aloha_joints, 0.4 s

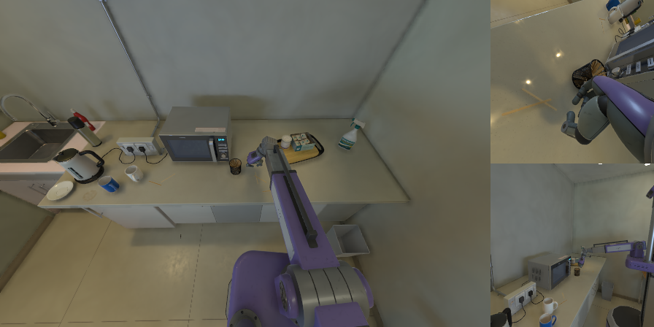R joints -9 78 137 24 -69 -97, 666 160 60, 20 -22 -95, -7 97 -24, 3, tips 18 32 104, 18 64 105, 7 37 86, -9 32 78, -18 32 70. Torso joints 697. Base. Camera 32 177 879, 62 5 -78, 8 -100 0
[-0.162, 1.369, 0.137, 0.418, -1.203, -1.687, 0.03, 0.018, 0.032, 0.104, 0.018, 0.064, 0.105, 0.007, 0.037, 0.086, -0.009, 0.032, 0.078, -0.018, 0.032, 0.070, 0.697, 0.000, 0.000, 0.000]

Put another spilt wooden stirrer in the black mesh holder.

[-0.115, 1.351, 0.191, 0.456, -1.409, -1.757, 0.04, 0.017, 0.032, 0.104, 0.018, 0.063, 0.105, 0.007, 0.037, 0.087, -0.009, 0.031, 0.077, -0.018, 0.032, 0.070, 0.697, 0.000, 0.000, 0.000]
